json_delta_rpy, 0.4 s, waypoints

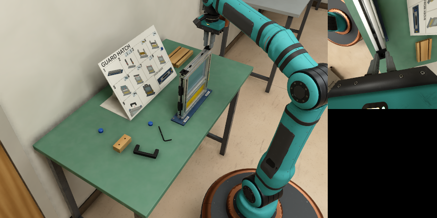R 512 -248 288, 0 0 -100, 100 -8 0, 18. Camera 17 824 977, 41 -60 -68, -82 -57 0

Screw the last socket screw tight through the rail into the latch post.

{"arm": {"position": {"x": 0.7, "y": -0.1, "z": -0.2}, "rotation": {"roll": 0.1, "pitch": -0.4, "yaw": 59.0}}}
